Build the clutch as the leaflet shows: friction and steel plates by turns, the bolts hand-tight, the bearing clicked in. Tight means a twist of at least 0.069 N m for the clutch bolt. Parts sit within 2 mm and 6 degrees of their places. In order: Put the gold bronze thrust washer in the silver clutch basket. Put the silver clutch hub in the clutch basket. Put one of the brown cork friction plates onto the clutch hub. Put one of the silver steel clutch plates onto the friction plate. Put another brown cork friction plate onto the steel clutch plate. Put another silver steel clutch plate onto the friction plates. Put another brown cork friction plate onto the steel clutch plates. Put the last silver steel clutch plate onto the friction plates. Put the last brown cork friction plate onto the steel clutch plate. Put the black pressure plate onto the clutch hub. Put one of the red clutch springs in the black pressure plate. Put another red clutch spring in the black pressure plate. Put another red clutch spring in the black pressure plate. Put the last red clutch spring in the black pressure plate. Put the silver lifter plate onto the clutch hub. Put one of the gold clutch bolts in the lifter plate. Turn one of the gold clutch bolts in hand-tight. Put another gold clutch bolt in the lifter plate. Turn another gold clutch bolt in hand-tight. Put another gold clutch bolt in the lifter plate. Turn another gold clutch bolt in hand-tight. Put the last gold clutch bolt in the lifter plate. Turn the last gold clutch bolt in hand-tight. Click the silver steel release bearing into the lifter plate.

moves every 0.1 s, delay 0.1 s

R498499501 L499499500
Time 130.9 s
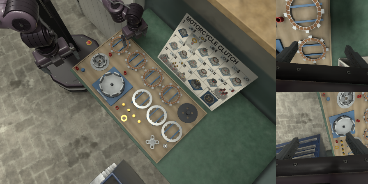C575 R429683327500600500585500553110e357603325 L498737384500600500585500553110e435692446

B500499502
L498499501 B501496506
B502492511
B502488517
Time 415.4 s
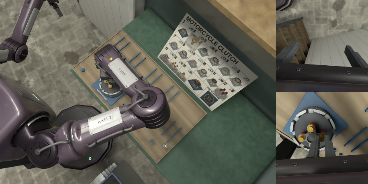C575 R474740328500600500597500475011e510635273 L393736434500600500461500592110e360711355

R500500499500555500500
R500500499500555500500
R500500499500555500500
R500500499500554500500e500508501
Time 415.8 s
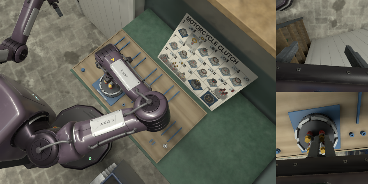C575 R474740328500600500555500416011e510638272 L393736434500600500461500592110e360711355

R500500499500554500500
R500500499500555500500
R500500498500555500500
R500500498500555500500e501507499
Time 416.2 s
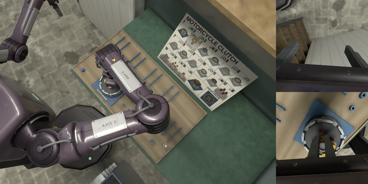C575 R474740328500600500475500403011e511642271 L393736434500600500461500592110e360711355

R500500498500554500500
R500500498500554500500e499506501
R500500498500555500500e499498504 Le502499501
R500500498500555500500 Le500500504
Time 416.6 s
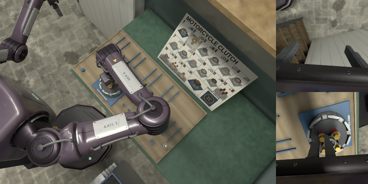C575 R474740328500600501407500463011e512644270 L393736434500600500461500592110e360711355

R500500498500555500500e500505501 Le499500503
R500500498500555500500
R500500498500551501500
R500500499500532501500
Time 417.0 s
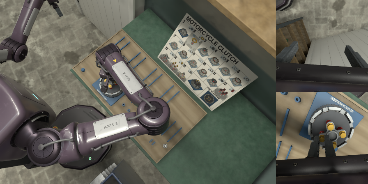C575 R474740328500600500406500534012e512646270 L393736434500600500461500592110e359711356

R500500499500512500500
hold
hold
R500499499500481500500e499495503
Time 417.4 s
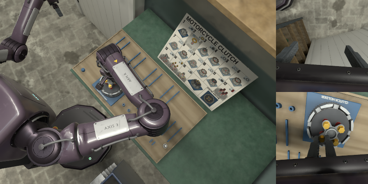C575 R474740328500600500414500551012e512648269 L393736434500600500461500592110e359711356

R500499499500464500500
R499499501500469499500
R499499503500482499500
R499500502500492500500
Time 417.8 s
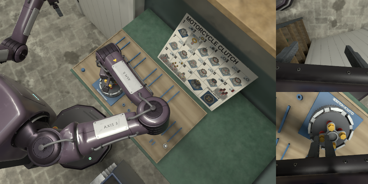C575 R474740328500600500401500512011e511646271 L393736434500600500461500592110e359712356

R499500501501497500514
R500500501501499500508
hold
hold
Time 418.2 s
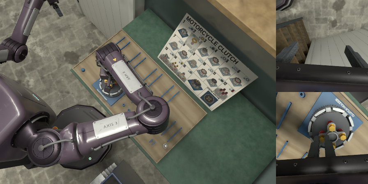C575 R474740328500600500400500509012e511646271 L393736434500600500461500592110e359711356

R499500500
hold
R500498498e500497500
R502492496e499488500
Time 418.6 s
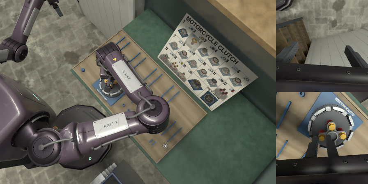C575 R474740329500600500400500509019e511646271 L393736434500600500461500592110e359711356

R505486492500499500500e502482492
R515488480500498500500e506487476
R525494467500497500504e508495461
R530500460500496500500e507500453
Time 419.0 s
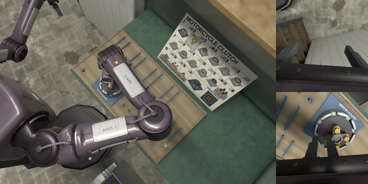C575 R479736323500600500400500507019e513640266 L393736434500600500461500592110e359711356

R532504458500495500500e504502450
R532505459500495500500
R532506460500496500500
R531508460500496500500
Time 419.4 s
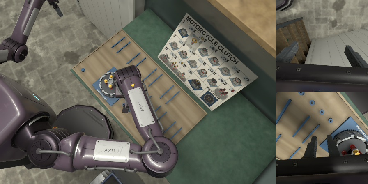C575 R493738305500600500400500500023e514641242 L393736433500600500461500592110e359711356

R531508460500496500500
R531509460499496499500
R531509460499495499500
R531510460500495500500
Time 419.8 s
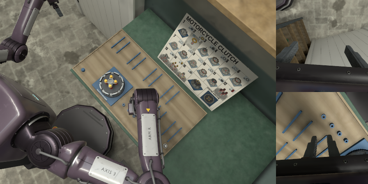C575 R507742287500600500400500493023e509646220 L393736433500600500461500592110e359711356

R531510460500496500500
R531510460500496499500
R530510461500495499500
R530510461500495499500
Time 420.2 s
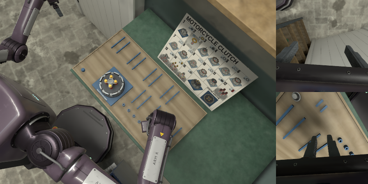C575 R523747267500600501401500485023e499650203 L393736433500600500461500592110e359711356

R529510462499496499500
R525508468499497500500
R521507474500497500500
R514505482
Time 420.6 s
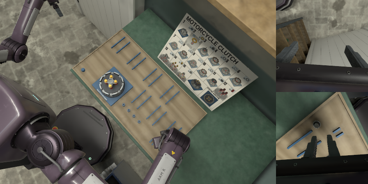C575 R534751252499600500402499480023e495650199 L394736433499600500461500592110e359711356

R508502488500499499500
hold
R499499499
hold
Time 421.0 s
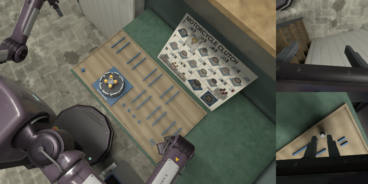C575 R537752249500600500402500479023e495650198 L393736433499600500461500592110e359711356

hold
hold
hold
R498498501
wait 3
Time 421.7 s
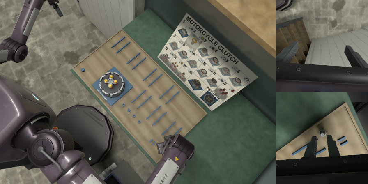C575 R537752250500600500402500479023e495650198 L393736433499600500461499592110e359711356

R498506500
R497512500
R498513499
R499511499
